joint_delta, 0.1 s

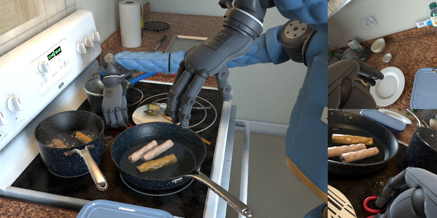R joints 49 53 -10 35 79 -98 -73, 452 -582 24, -23 16 -96, 70 71 -5, 7, tips 17 35 124, 25 63 122, 6 52 110, -13 44 108. L joints 122 0 -89 71 -98 89 -109, 536 -73 378, 0 0 -100, -100 0 0, 96, tips 17 13 122, 29 -106 123, 6 -107 125, -18 -107 121. Torso joints 425. Camera 879 351 686, -46 -73 -51, -85 53 1

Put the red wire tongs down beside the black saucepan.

R500500500500500500500497t500500500i500499499m500494501r500503505
